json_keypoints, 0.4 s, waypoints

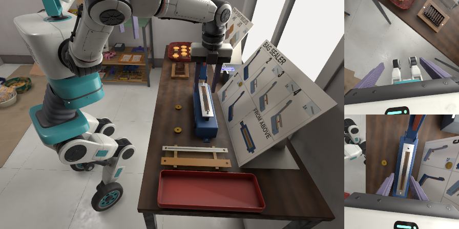R 365 -526 131, 2 3 -100, 72 -69 -1, 54. L 373 6 210, 0 0 -100, 0 -100 0, 128. Base. Camera -115 -870 504, 51 55 -66, 74 -67 1
{"right": {"points": [362.9, -529.6, 250.5, 338.1, -500.8, 130.8, 391.6, -552.0, 130.3]}, "left": {"points": [373.0, 6.0, 329.9, 373.1, -67.9, 209.9, 373.1, 80.1, 210.0]}, "base": [0.0, 0.0, 0.000]}

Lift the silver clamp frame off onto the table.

{"right": {"points": [368.4, -533.8, 242.3, 342.5, -507.8, 122.3, 395.5, -559.4, 122.4]}, "left": {"points": [372.8, 6.1, 330.0, 372.9, -67.9, 210.1, 372.8, 80.1, 210.0]}, "base": [-0.2, 0.0, 0.000]}
